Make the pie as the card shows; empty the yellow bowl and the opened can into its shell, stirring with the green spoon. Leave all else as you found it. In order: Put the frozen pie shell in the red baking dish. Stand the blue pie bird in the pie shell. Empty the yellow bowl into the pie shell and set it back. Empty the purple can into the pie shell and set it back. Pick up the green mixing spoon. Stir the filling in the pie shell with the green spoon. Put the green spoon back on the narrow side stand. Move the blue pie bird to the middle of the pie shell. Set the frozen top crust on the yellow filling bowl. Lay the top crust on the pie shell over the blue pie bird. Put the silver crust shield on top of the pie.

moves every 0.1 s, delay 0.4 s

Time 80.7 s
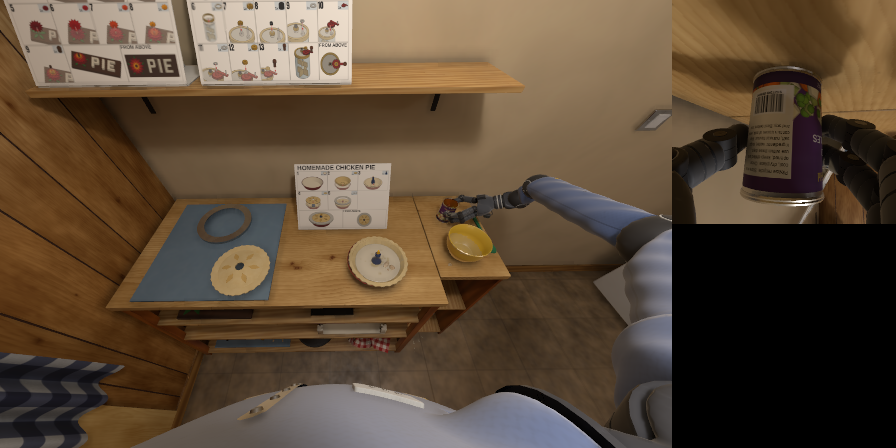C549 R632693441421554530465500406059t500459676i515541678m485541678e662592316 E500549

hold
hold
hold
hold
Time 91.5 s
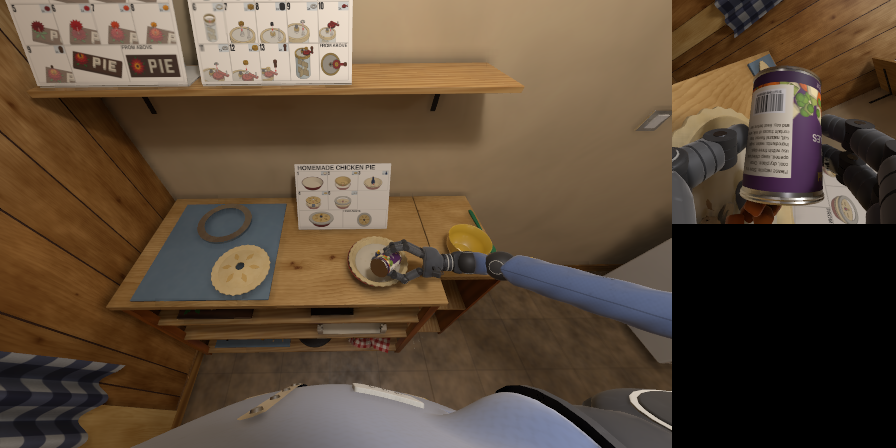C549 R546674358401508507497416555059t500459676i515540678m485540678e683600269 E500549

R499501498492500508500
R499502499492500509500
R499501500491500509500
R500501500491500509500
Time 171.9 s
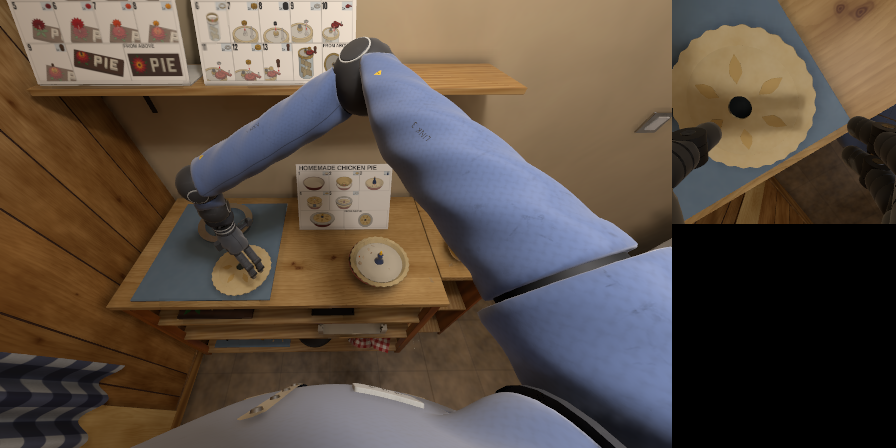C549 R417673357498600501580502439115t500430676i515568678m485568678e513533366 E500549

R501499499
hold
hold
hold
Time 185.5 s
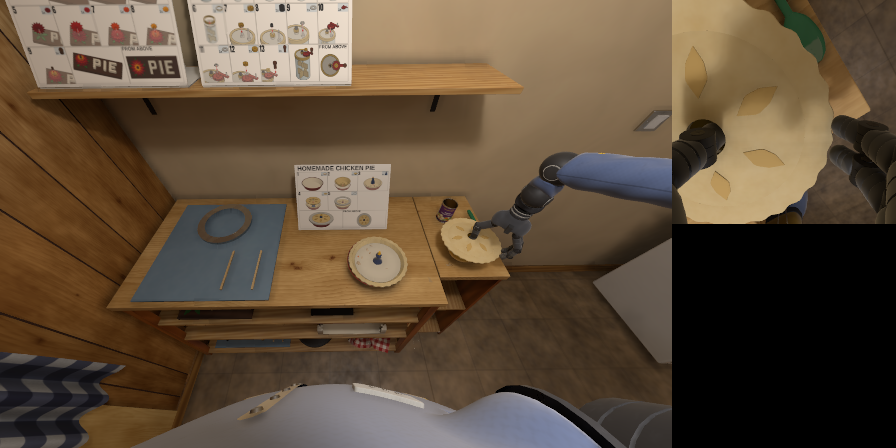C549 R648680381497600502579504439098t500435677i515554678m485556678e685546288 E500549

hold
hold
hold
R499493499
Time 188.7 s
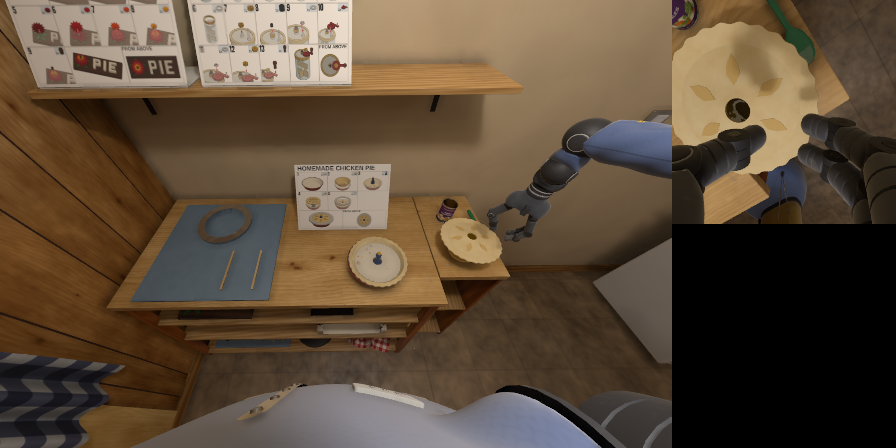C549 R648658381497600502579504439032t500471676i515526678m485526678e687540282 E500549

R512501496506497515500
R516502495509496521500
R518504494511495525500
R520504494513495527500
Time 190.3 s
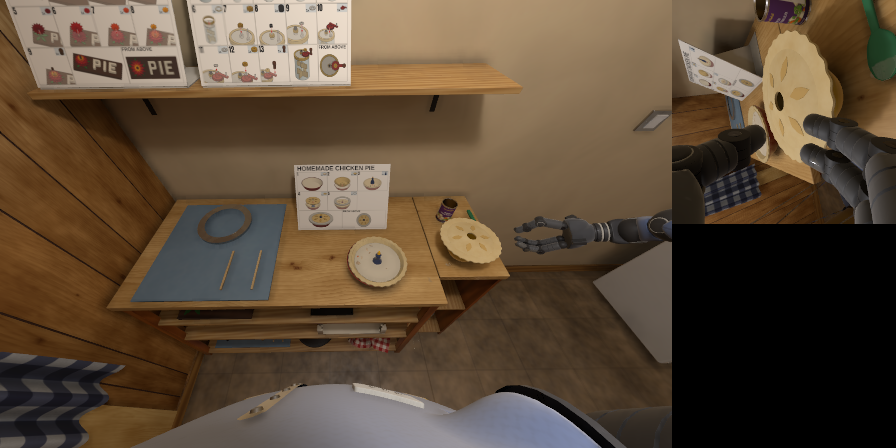C549 R668663379416544532538589477032t500472676i515527678m485527678e694557256 E500549

R501499498502501504500
R501499499502501504500
R501499498502500503500
R501498498503500503500
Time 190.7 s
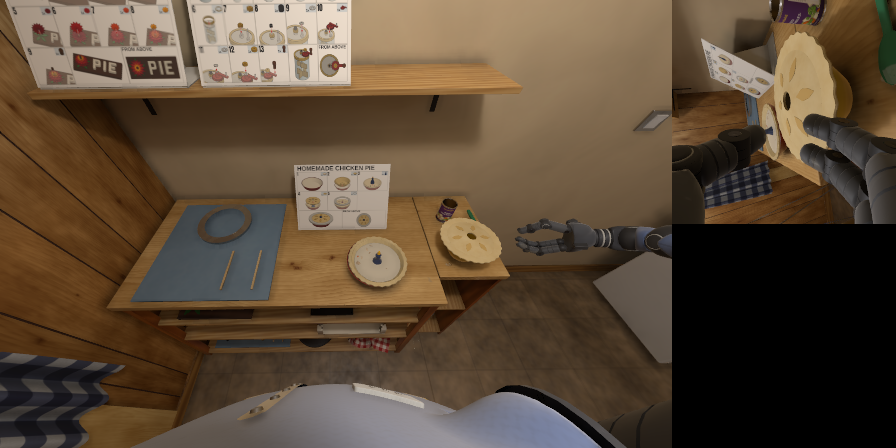C549 R669664378413536533531593481032t500472676i515527678m485527678e694560257 E500549

R501497500503500504500
R501498499502500504500
R500498498502500504500
R500497499502500504500
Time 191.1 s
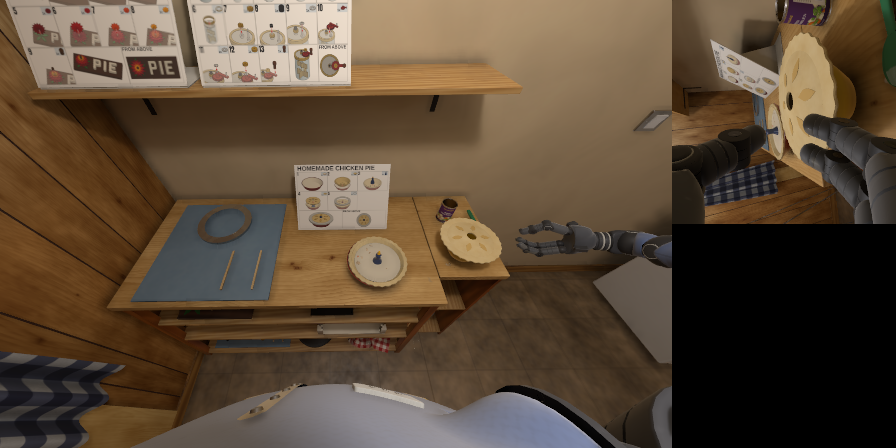C549 R670664378411531534527595484032t500472676i515527678m485527678e693563257 E500549

R499498499502500504500
R500498499503500503500
R501499499503500503500e494528505
R500499500502500504500
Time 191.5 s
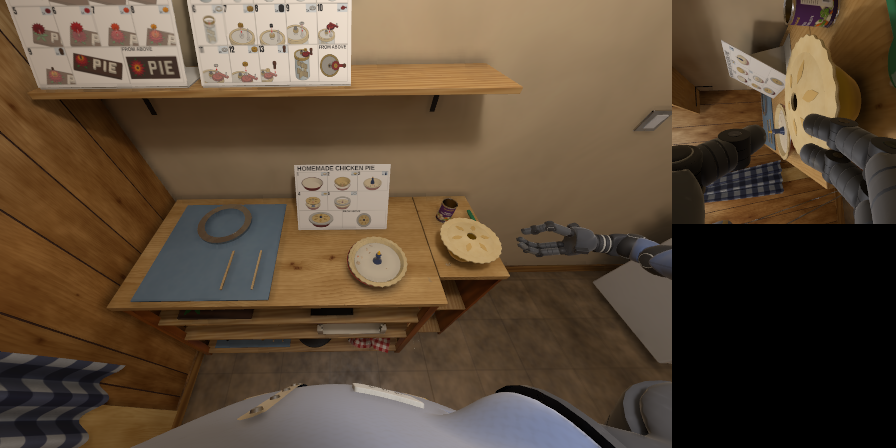C549 R671664378409525534521597486032t500472676i515527678m485527678e693568258 E500549

R499500501502499504500
R500501499503500505500
R499501500503500505500
R499502499503500505500
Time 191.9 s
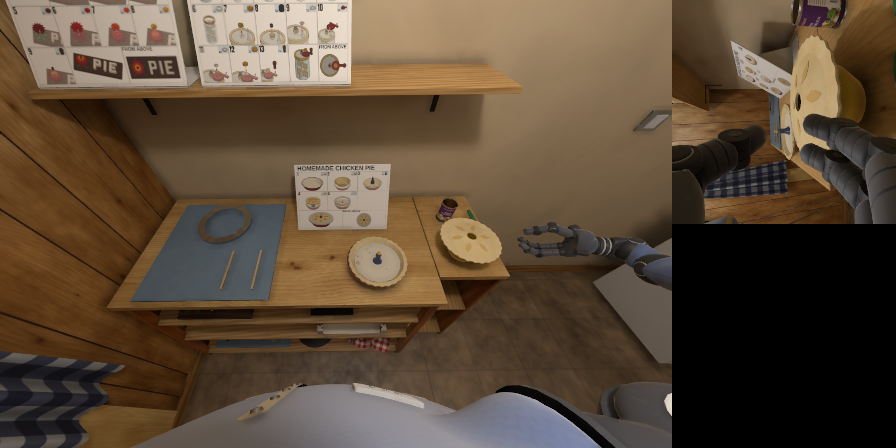C549 R672664378408519535517598490032t500472676i515527678m485527678e692574259 E500549

R500501499503500504500
R500502499503500504500
R500501500503500504500
R500502500502500505500
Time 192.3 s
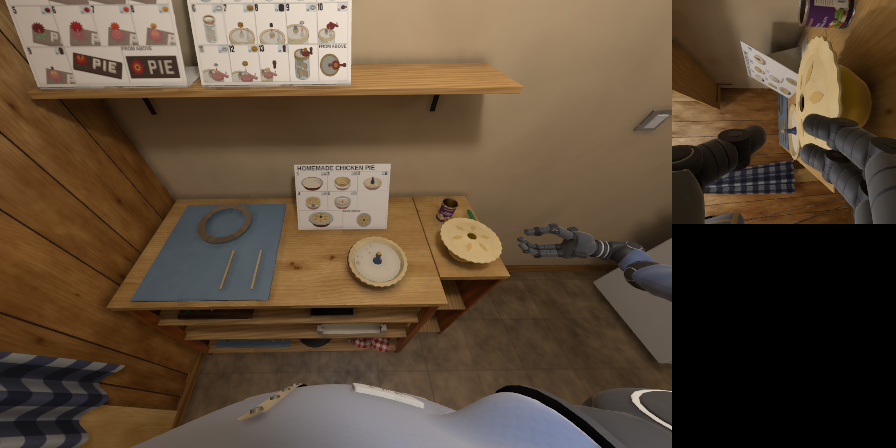C549 R673665378407512535511599493032t500472676i515527678m485527678e690584258 E500549

R498508499503500505500
R493522501503500505500
R488531504503500504500
R484534506
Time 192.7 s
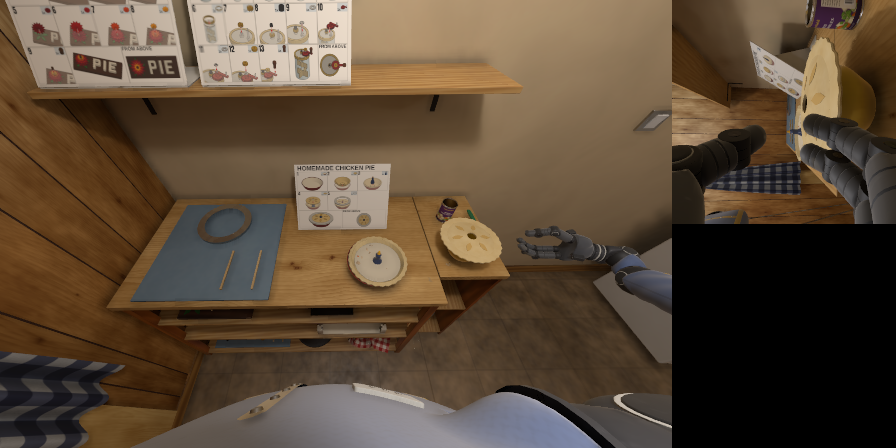C549 R674666378407506535505600497032t500472676i515527678m485527678e687594257 E500549

R482527506t500504500i500495500m500495500
R481516506
R482507505t500504500
R483502504i500499500m500499500
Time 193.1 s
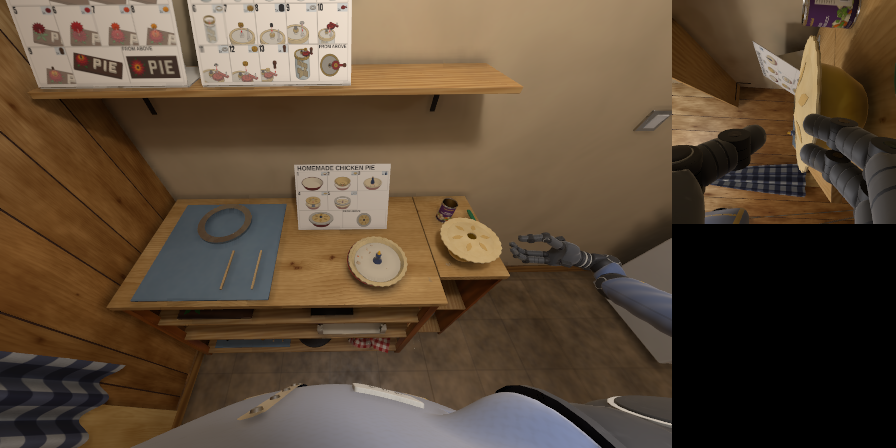C549 R670679379406499535499600500032t500472676i515527678m485527678e681609261 E500549

R485499504t500505499i500497499m500497499
R489497503t500501500i500499500m500499500
R494498501t500503499i500497499m500497499
R497498500t500500501i500500501m500500501
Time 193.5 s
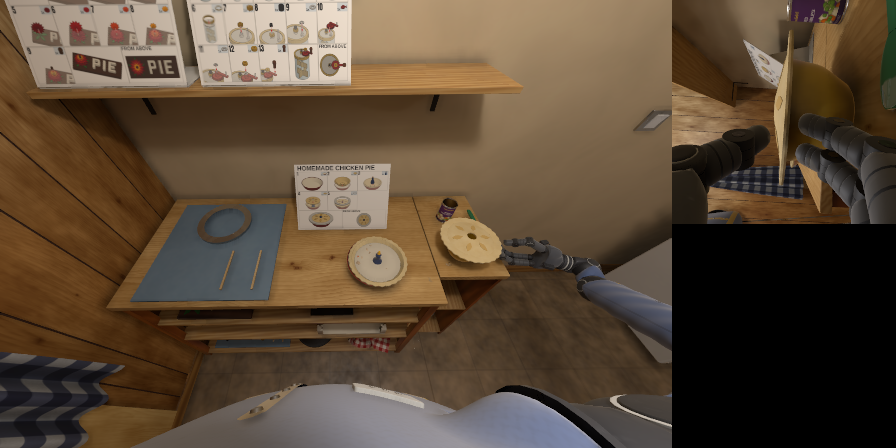C549 R663684382406499535499600500023t500476676i515522678m485522678e679611263 E500549

Rt500503499i500498499m500498499
Rt500499501i500501501m500501501
hold
Rt500503501i500497501m500497501
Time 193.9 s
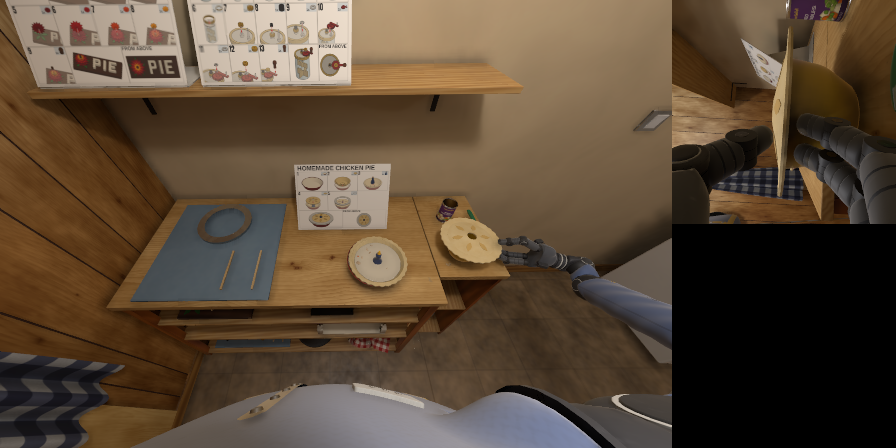C549 R660684383406499535499600500019t500479676i515520677m485520677e679610264 E500549

Ri500495500m500495500
Rt500505500i500494500m500494500
Rt500505500i500494500m500494500
Rt500505500i500495500m500495500
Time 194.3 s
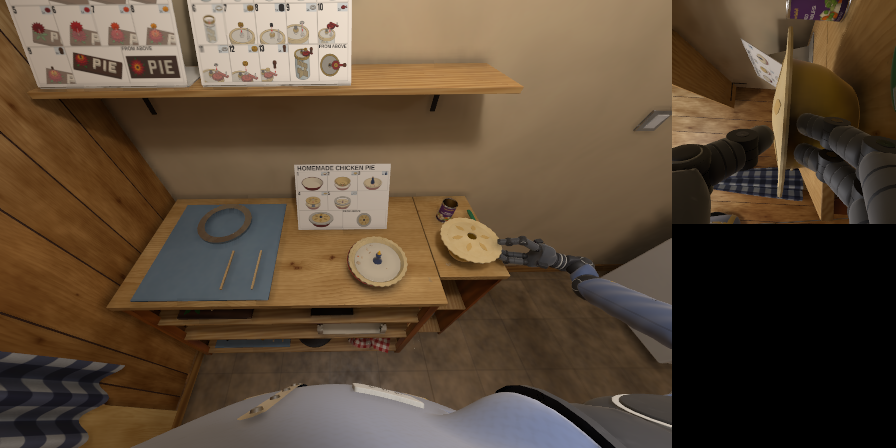C549 R660684383406499535499600500019t500479677i515521678m485521678e679610264 E500549

Rt500505500i500494500m500494500
Rt500505500i500494500m500494500
Rt500502499i500498499m500498499
Rt500506497i500496497m500496497
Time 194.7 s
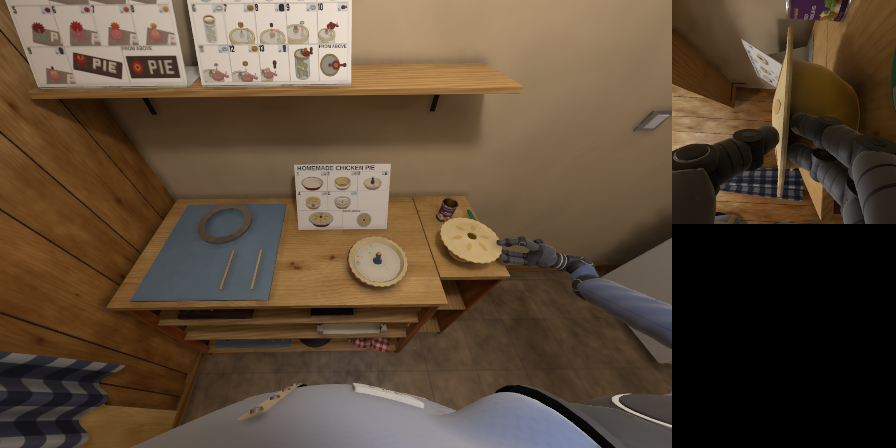C549 R660684383406499535499600500005t500486677i515513678m485513678e679610264 E500549

Rt500510495i500493496m500493496
Rt500512494i500491496m500491496
Rt500511495
hold
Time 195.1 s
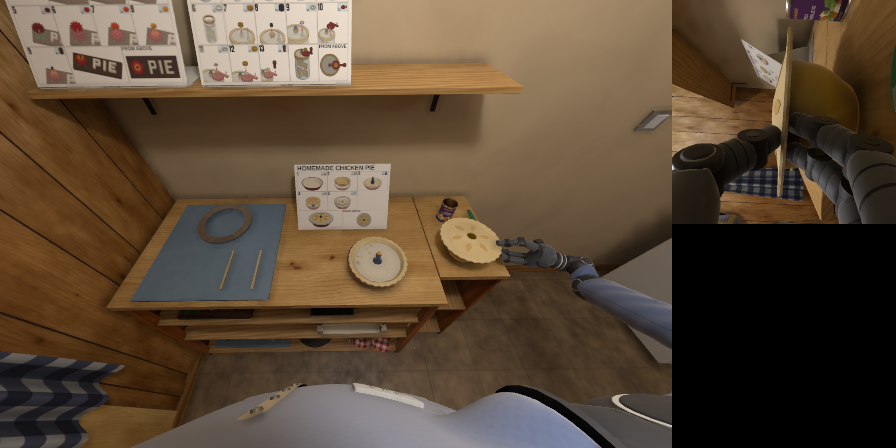C549 R660684383406499535499600500002t500487677i515512678m485512678e679610264 E500549

hold
R499495499
R499492499
R499487499
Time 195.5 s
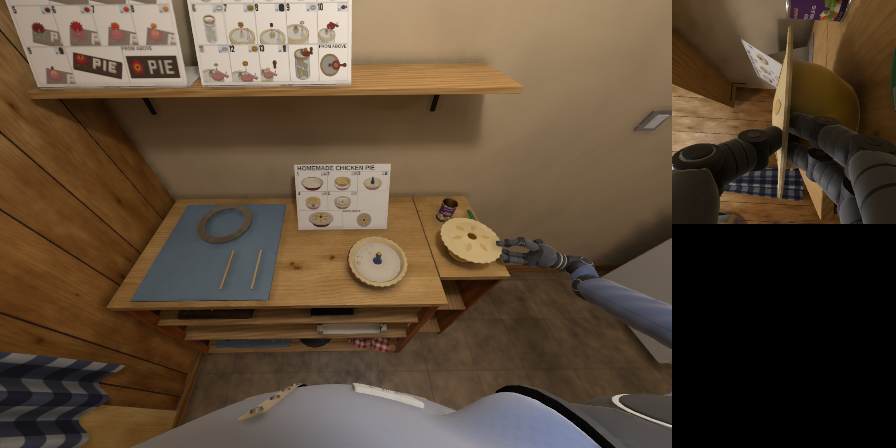C549 R660684383406499535499600500000t500489676i515511678m485511678e679610264 E500549

R499483499500500501500
R499478499501500504500
R497474499503499507500
R495472499504500510500
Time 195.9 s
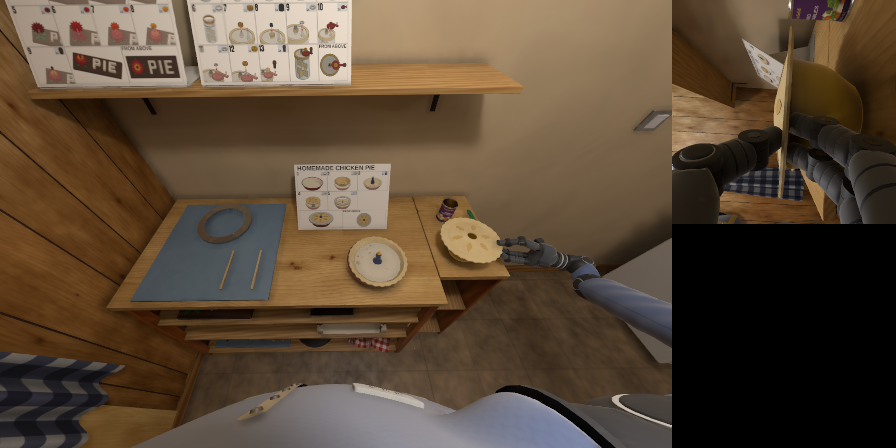C549 R660682383406499535499600500000t500489676i515511678m485511678e680608263 E500549

R491472498505500512500
R484474495504500511500
R476476493504500509500
R468479492503500506500
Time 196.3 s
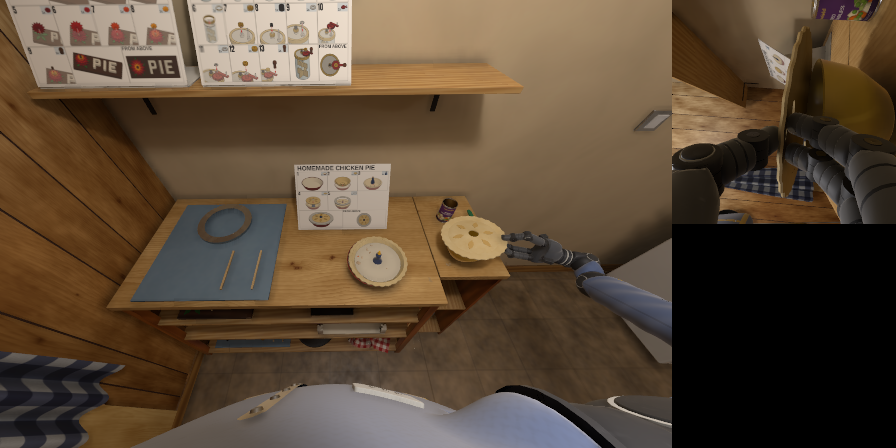C549 R660672383407490535491600503001t500487677i515511677m485511678e680610259 E500549

R462483491
R459486490
R457489490500501501500
R456492489500502501500
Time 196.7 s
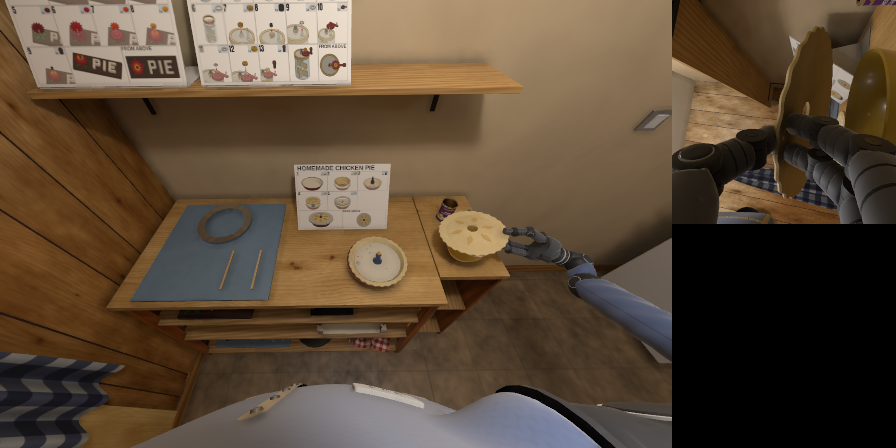C549 R651662380409478534479598508002t500486677i515511677m485511677e680614251 E500549

R456495489501503500500i500493498m500493498
R456497489501503500500
R455498489500503500500
R455498488500503500500
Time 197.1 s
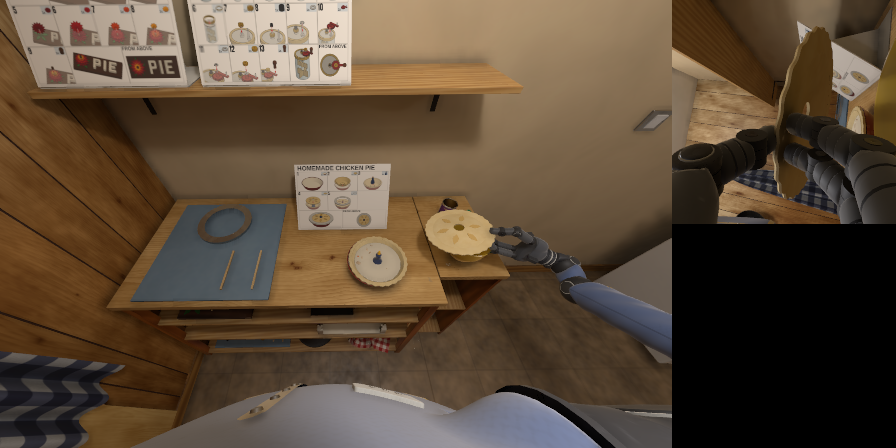C549 R633658376410477536478597508002t500486677i515511677m485511677e685604246 E500549

R456498488500504500500
R455499488500504500500
R455499488501503500500
R456500488501503500500
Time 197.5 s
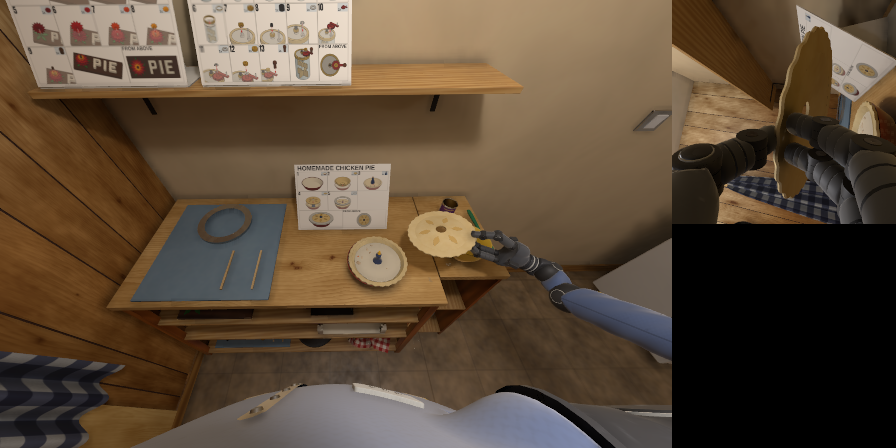C549 R615658372411477540479597509002t500486677i515511677m485511677e688597245 E500549

R456501489500503500500t500514494
R456504489500502500500
R457507489
R458511489500501500500
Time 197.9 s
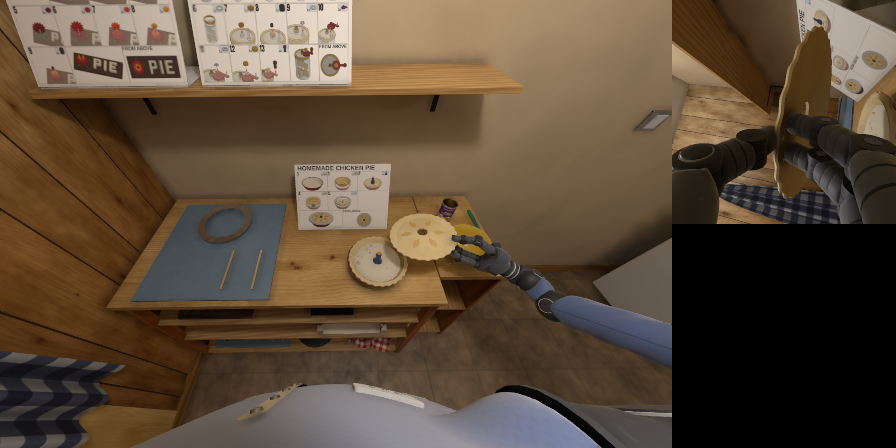C549 R597658368414477545480597511002t500486677i515511677m485511677e689595244 E500549

R459513490
R465513491
R470511491
R479507494
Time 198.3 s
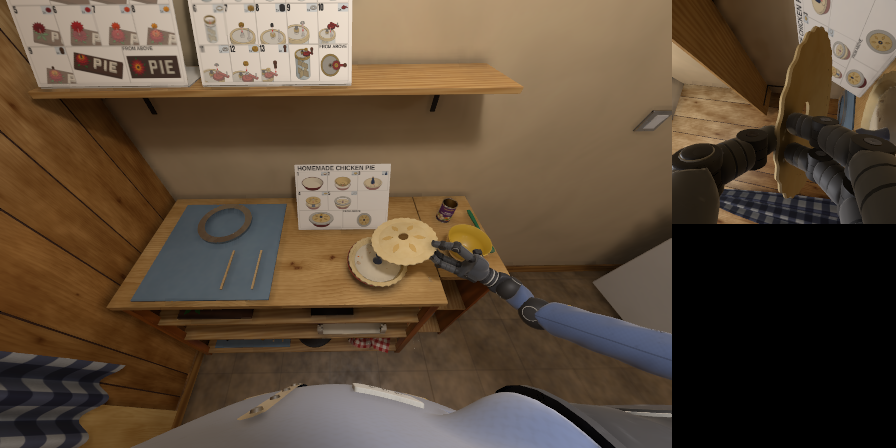C549 R579661363415477547480597511002t500487677i515511677m485511678e687600245 E500549

R485504495
R492501497
hold
R499498500501500501500
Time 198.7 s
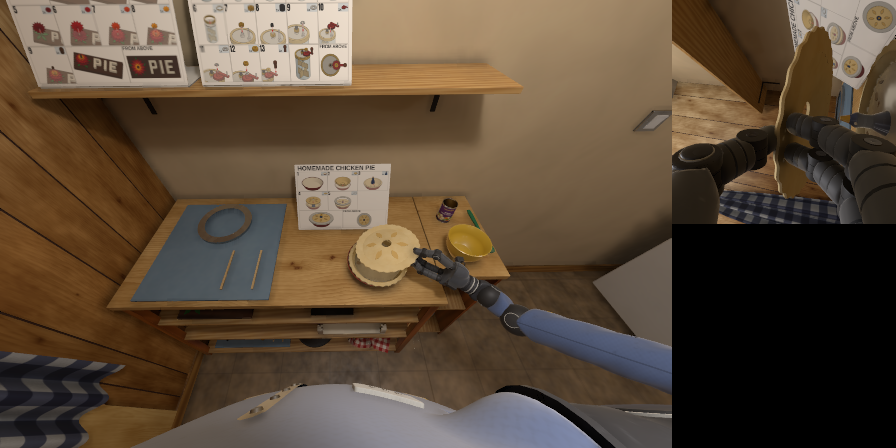C549 R567666360415477548480597511002t500487677i515511678m485511678e685606246 E500549

hold
R499499499
hold
hold
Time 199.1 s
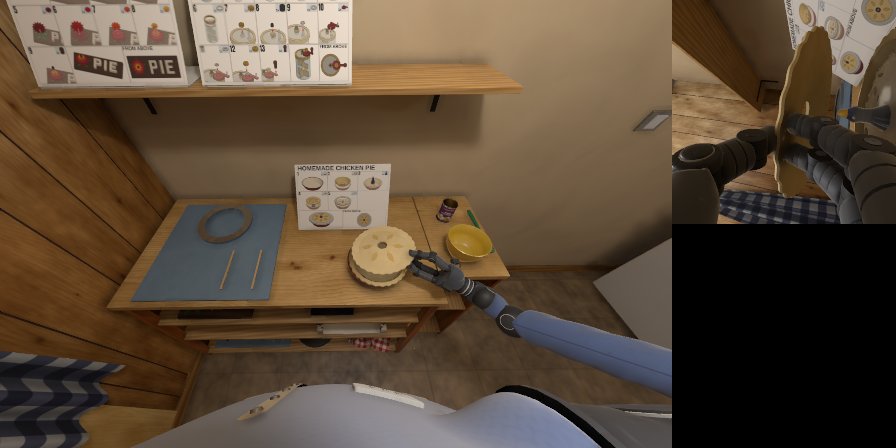C549 R565667360415477547480597511002t500487677i515511678m485511678e684608246 E500549

Rt500514493i500494498m500493498
hold
hold
R499502501
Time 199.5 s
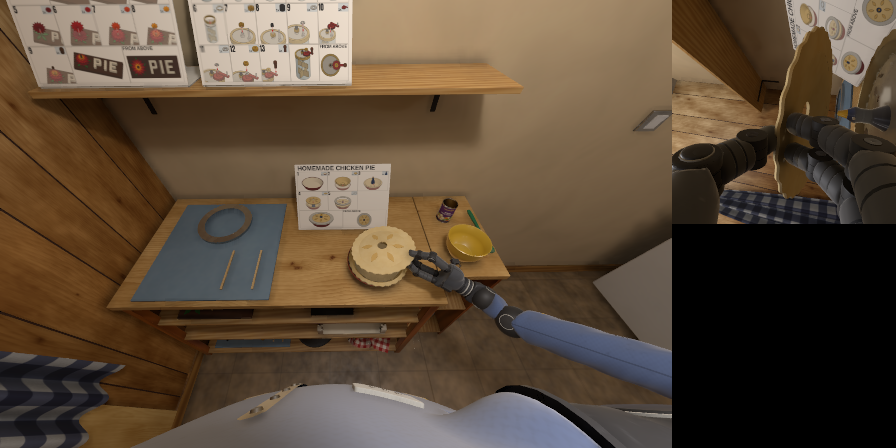C549 R565667360415477547480597511002t500487677i515511677m485511678e684608246 E500549

R499505502
R499509502
R499511501
R498513500
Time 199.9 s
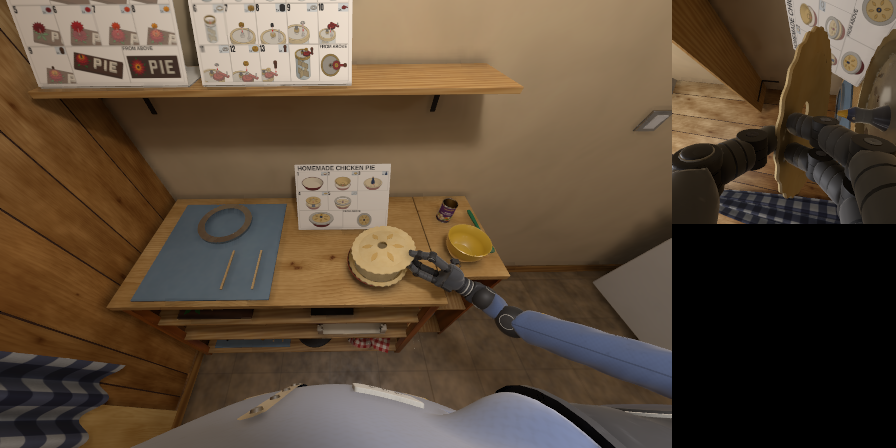C549 R565668360415477547480597511002t500487677i515511678m485511678e684608246 E500549

R499514500
R499513500
R499512499500500500500
R499511499498500497500
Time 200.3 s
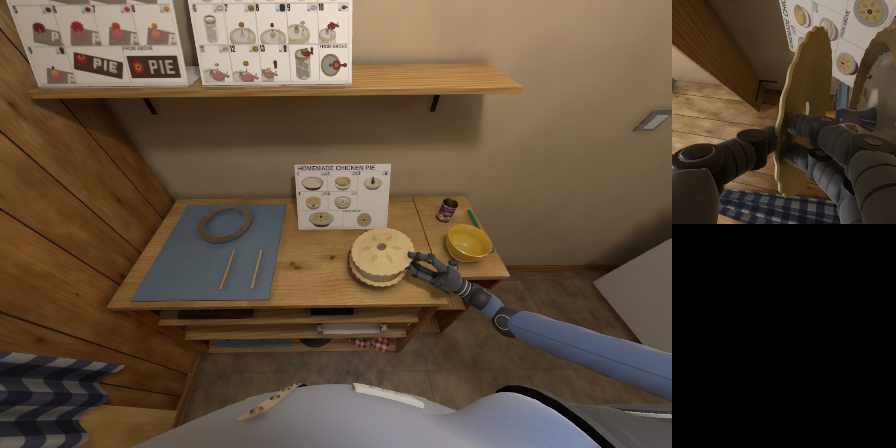C549 R565673361415477547480597511002t500487677i515511678m485511678e682612247 E500549

R498509499496500493500
R498506500495500490500
R498504500494500488500
R499504499493500487500t500514493
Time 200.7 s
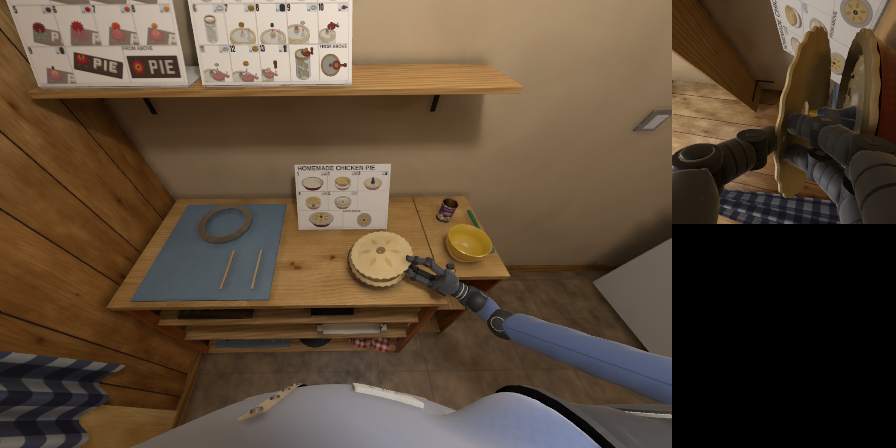C549 R565679361415479548481598510002t500487677i515511678m485511678e680615247 E500549

R498504499493500487500
R498503499494500489500
R499502500495500492500
hold
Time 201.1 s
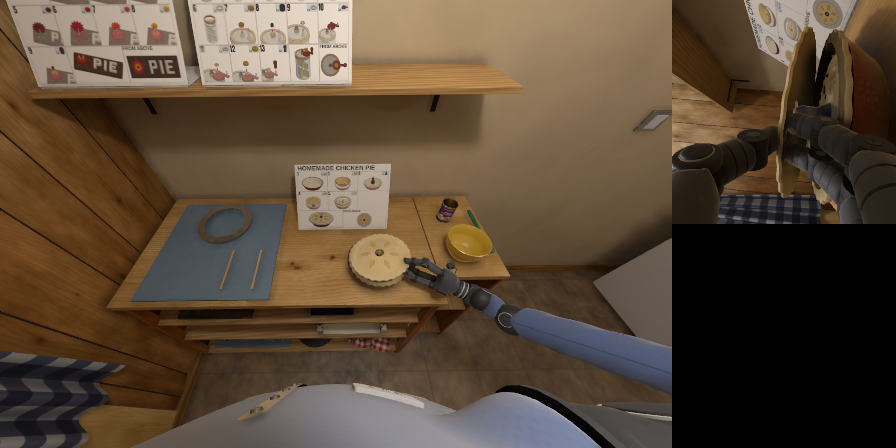C549 R565683362413497549497600501001t500488676i515511678m485511678e685605249 E500549

R499500499499499498500
hold
R499499499501500500500
hold
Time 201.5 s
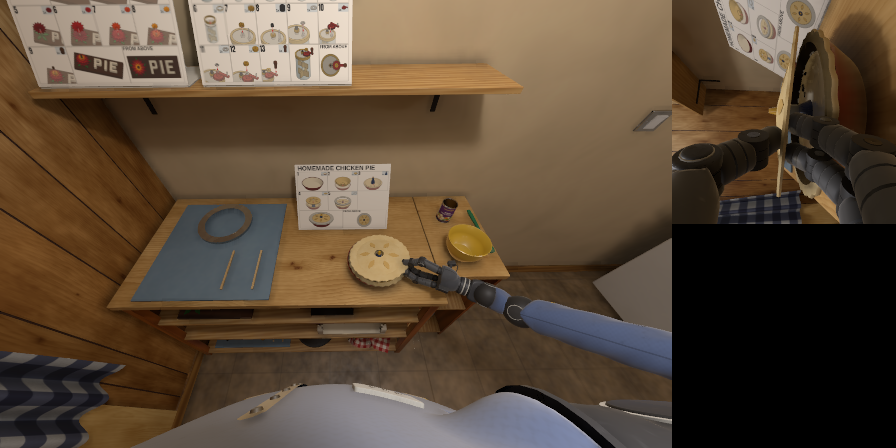C549 R565684362413510549509599494000t500489676i515512678m485510678e687599250 E500549

hold
hold
R498497499498500495500t500508497i500495499m500496499
R498496499495500491500t500501500i500499500m500499500
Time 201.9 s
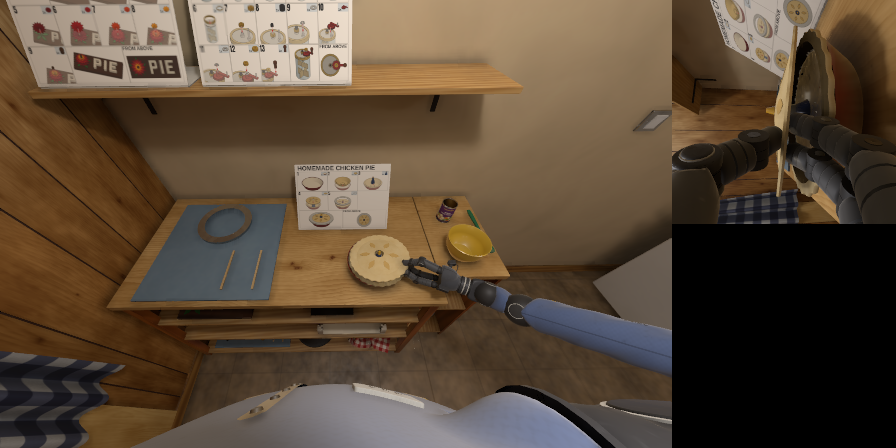C549 R565685362413511548510599494000t500489676i515512678m485511678e687599250 E500549

R498495500494500489500t500499500i500501500m500501500
R498495500493500489500i500500499m500499499
R499495500493500488500t500499499i500501499m500500499
R499496499493500487500t500500499i500499499m500499499
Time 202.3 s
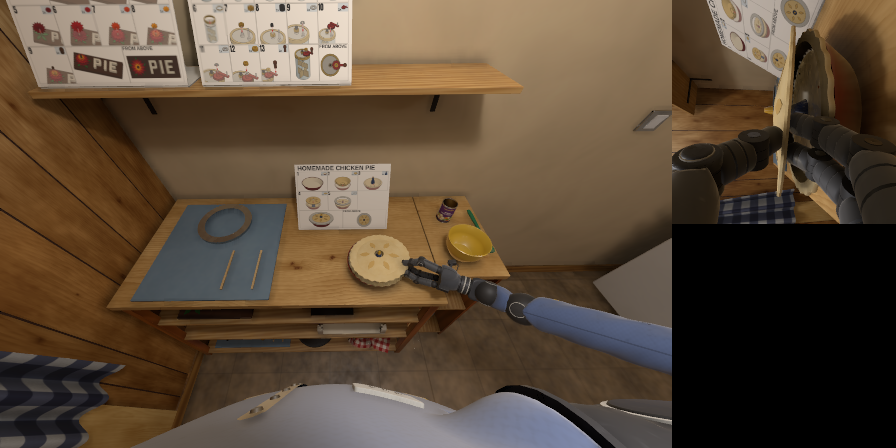C549 R564684362414518548516598491001t500489676i515512679m485512679e688595250 E500549

R498496499493499487500t500492500i500507500m500507499
R498496500493499488500t500495501i500505500m500506500
R497496501493500488500t500490501i500512500m500512499
R497496500494500487500t500495501i500505500m500507500
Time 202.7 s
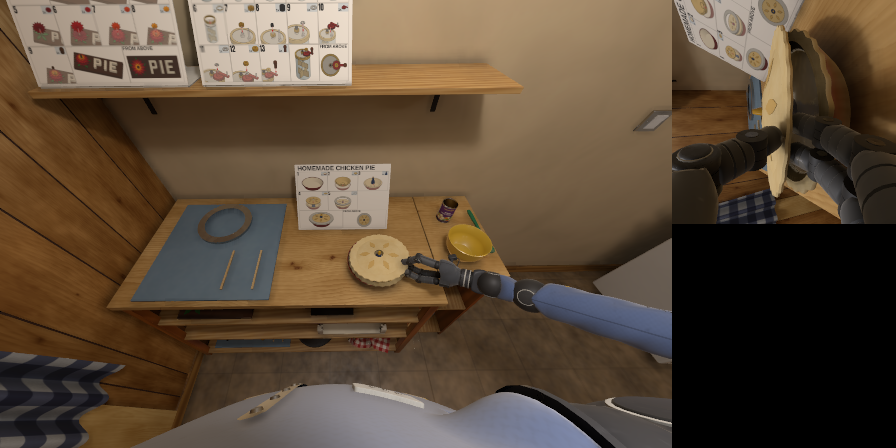C549 R564684362419537546532593482004t500487676i515514678m485513679e690588251 E500549

R497497501493500487500t500492501i500508500m500509499
R497497500493499488500t500495500m500506499
R497498501493499488500t500494500i500506499m500507499
R496498500493500487500t500495499i500505499m500505499
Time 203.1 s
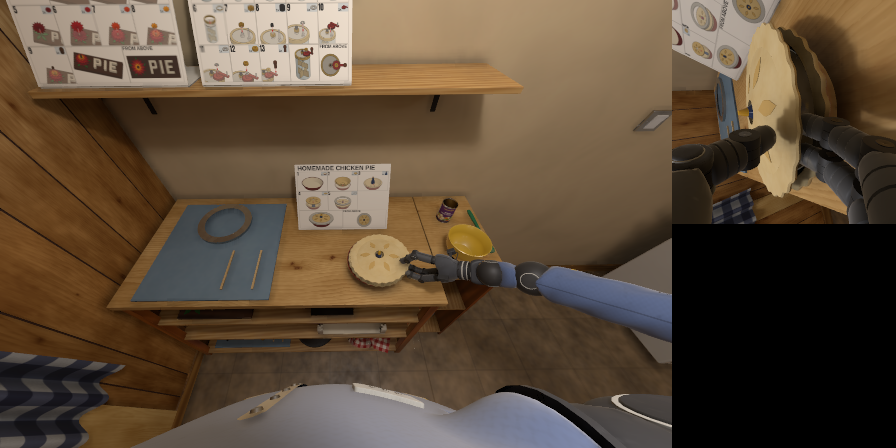C549 R564683362427555541548584473023t500478677i515524678m485525678e691585254 E500549

R496498501493500487500t500495500i500505499m500505500
R496498501493500488500i500504500e492507525
R496498501493500488500t500498500m500501500
R496499501493500487500m500499500
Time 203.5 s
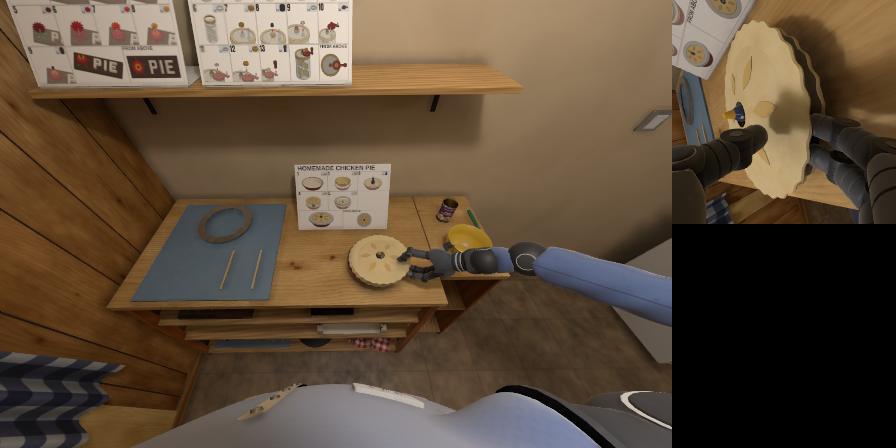C549 R563684362438570535561571466037t500472677i515531678m485532677e689586260 E500549

R496500500493500487500i500499500m500498500
R496500500493500487500i500497500m500496500
R498500499493499488500i500496500m500496500
R501500498494500490500m500496500
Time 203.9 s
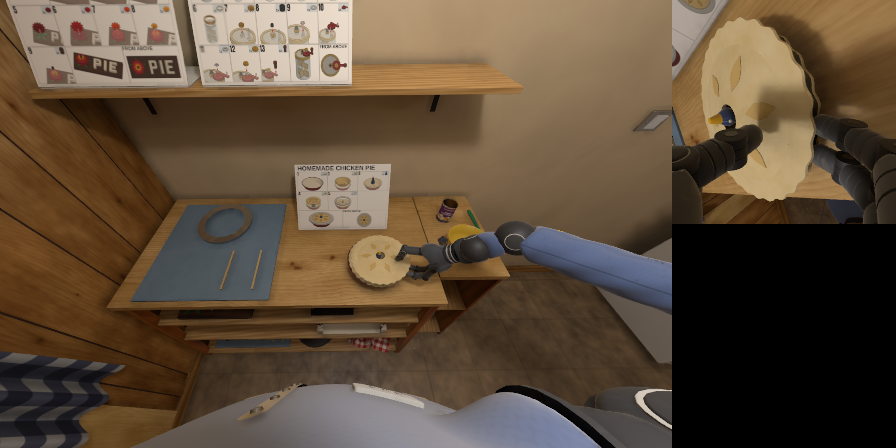C549 R563684363451583528572556460044t500468677i515535678m485536677e686590270 E500549

R504499496495500493500i500498500
R505495495496500494500t500496500i500503500m500503500
R501478498496500493500
R496463500495500491500
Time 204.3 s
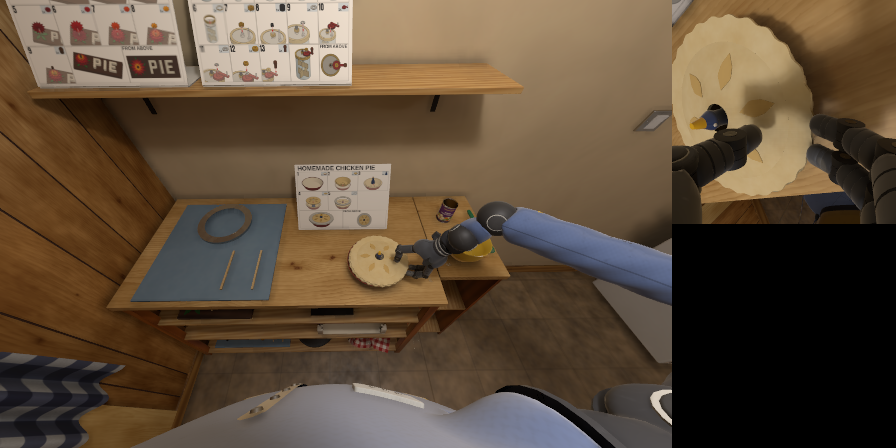C549 R563685362465591520580541456041t500468676i515532678m485532678e681595282 E500549

R493464502496500492500
R494474502496500494500
R495480500497500495500
R496481500497500496500e493486521
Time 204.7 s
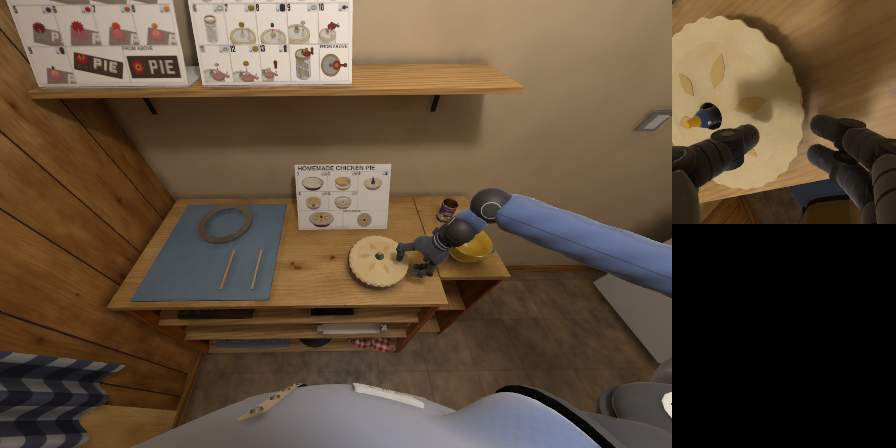C549 R564677362473595515583531454047t500465676i515534678m485534678e677594292 E500549

R496481500497500496500e495477522
R495480501498500496500e497468522
R495480501498499496500e497465521
R495479501497499496500e496463521
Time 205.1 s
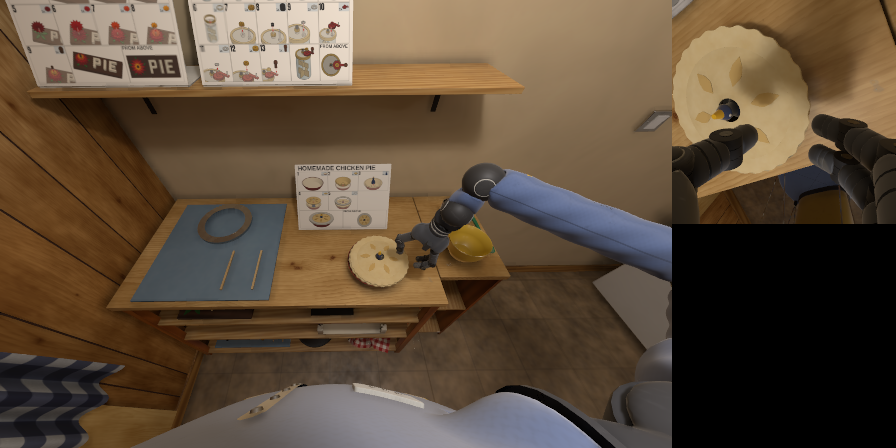C549 R563668362480597512585523453048t500464676i515535678m485535678e673590301 E500549

R496479500497500496500e495464519
R496479500497500496500e494465518
R497479500497500496500e493465517
R497485501e495474511
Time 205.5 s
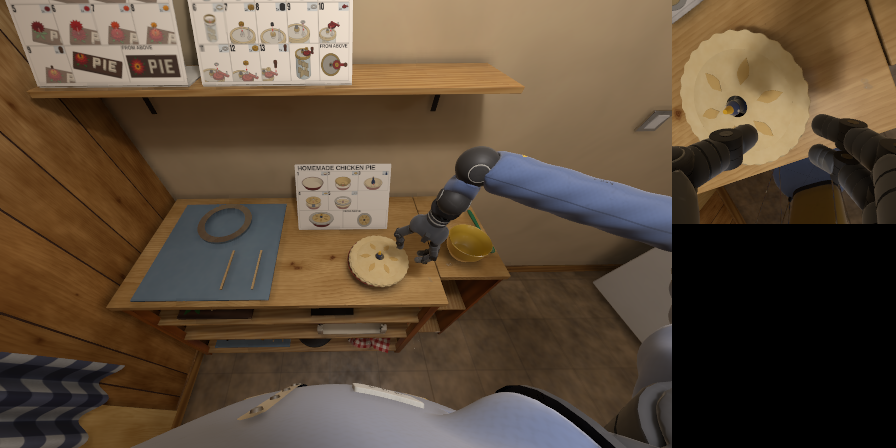C549 R562660363486599509586517453048t500464676i515535678m485535678e671576311 E500549

R498492500
hold
hold
hold
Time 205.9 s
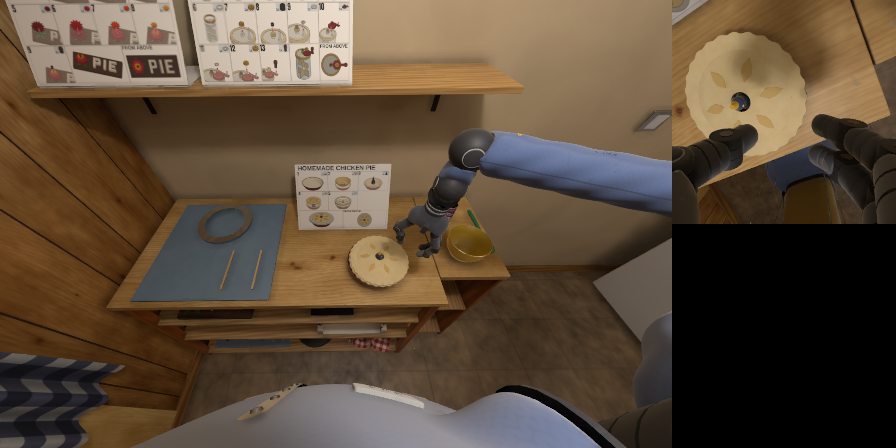C549 R561653363490599506587511452048t500464676i515535678m485535678e668562319 E500549

hold
hold
hold
hold
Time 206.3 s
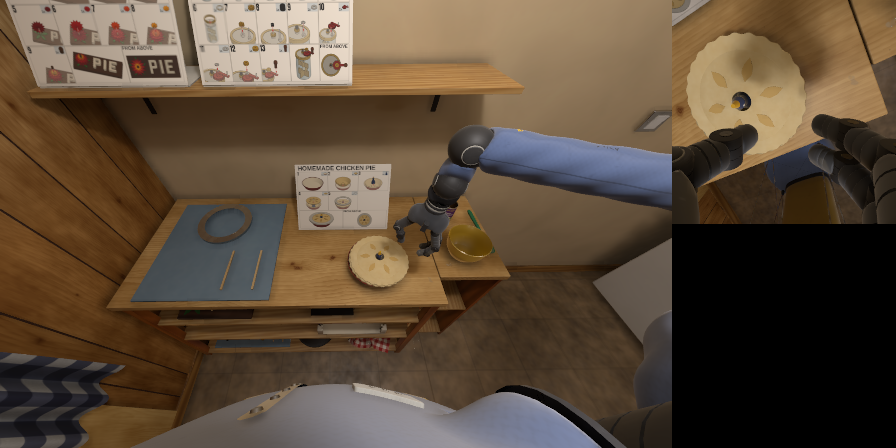C549 R562653363490599505587511452048t500464676i515535678m485535678e668562319 E500549

hold
hold
hold
hold
